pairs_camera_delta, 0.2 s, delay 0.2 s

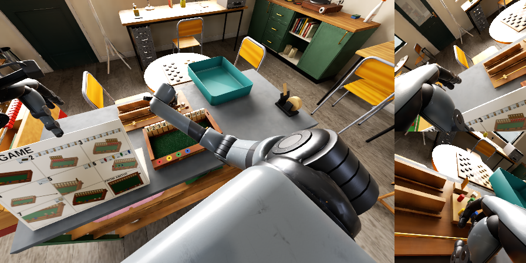R -155 -121 800, -6 62 78, 5 -78 62, 10, tips 17 28 108, 26 65 109, 6 44 75, -13 40 67. L -363 -39 362, 0 59 81, 56 67 -49, 96, tips 17 13 122, 29 -106 123, 6 -107 125, -18 -107 121. Base. Head -34 54. Camera 624, 0 -59 -81

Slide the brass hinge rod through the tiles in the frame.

R: position x=+1 y=+11 z=+15 grip=-8 thumb thumb_x=+0 thumb_y=+5 thumb_z=+0 index index_x=-1 index_y=-7 index_z=+0 middle middle_x=+0 middle_y=+0 middle_z=-1 ring ring_x=+0 ring_y=+0 ring_z=+0 | L: position x=+0 y=+0 z=+0 | base forward=+0 left=+0 turn_left=+0.0
